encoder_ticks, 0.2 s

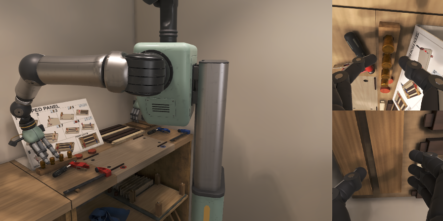R joints 92 76 -121 54 -60 17 5, 420 -744 925, 7 -3 -100, 38 93 0, 64, tips 0 -42 145, 23 40 146, 0 40 146, -23 40 146. L joints 93 1 -124 53 -54 34 -53, 635 3 950, -10 -22 -97, 91 -41 0, 33, tips 0 26 145, 23 -101 130, 0 -24 147, -23 -101 130. Torso joints 835. Base. Camera -119 852 1413, 20 -95 -24, -98 -21 1
3091,2915,667,2659,1360,2243,2102,64,0,-42,145,23,40,146,0,40,146,-23,40,146,3111,2061,632,2650,1435,2439,1440,33,0,26,145,23,-101,130,0,-24,147,-23,-101,130,835,0,0,2048

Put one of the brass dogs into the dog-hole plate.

3052,2901,669,2654,1390,2252,2121,65,0,-42,145,23,39,146,0,39,146,-23,39,146,3089,2047,618,2621,1445,2442,1434,33,0,26,145,23,-103,129,0,-24,147,-23,-103,129,835,0,0,2048
